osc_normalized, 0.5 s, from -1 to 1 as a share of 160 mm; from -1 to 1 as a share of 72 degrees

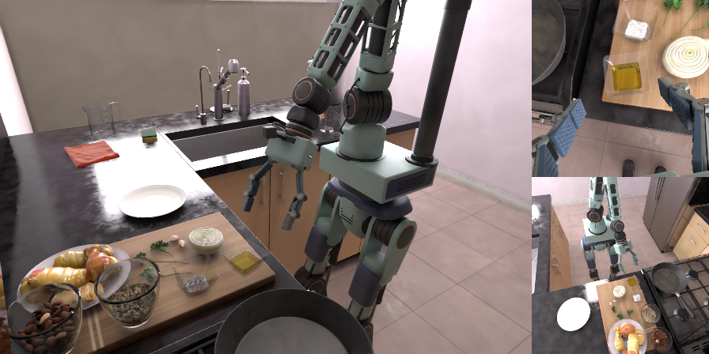R 442 136 144, 51 18 -84, 38 -93 3, 101. Camera 780 691 562, -46 -77 -45, -86 51 1

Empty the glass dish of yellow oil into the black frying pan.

[0.097, 0.016, -0.108, 0.036, -0.062, -0.126, -0.46]
